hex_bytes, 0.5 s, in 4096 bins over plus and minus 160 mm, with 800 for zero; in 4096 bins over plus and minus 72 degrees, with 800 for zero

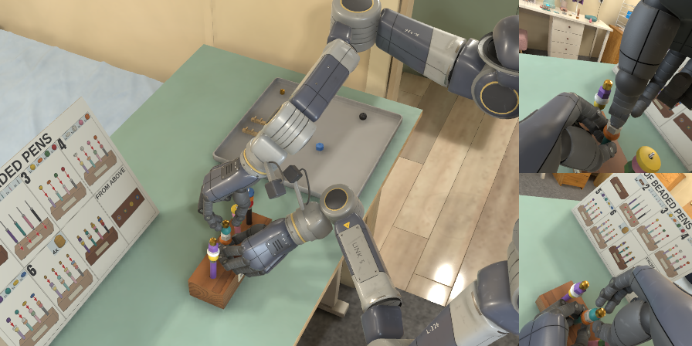R -61 956 854, 2 100 1, -100 2 -3, 16, tips 14 31 124, 24 63 126, 6 62 125, -10 41 63, -22 40 57. L -63 1026 854, -69 57 44, 54 0 84, 5, tips 15 -38 124, 22 -56 125, 4 -60 124, -12 -54 122, -27 -55 109. Base. Camera 1111, 0 70 72, 100 0 0

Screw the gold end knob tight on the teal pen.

7F38008007F77F0321D3D8008008008008008008008008008017FD8237FE801819800800800800800800FFF800800800800800800800800800800800800800800800800800800
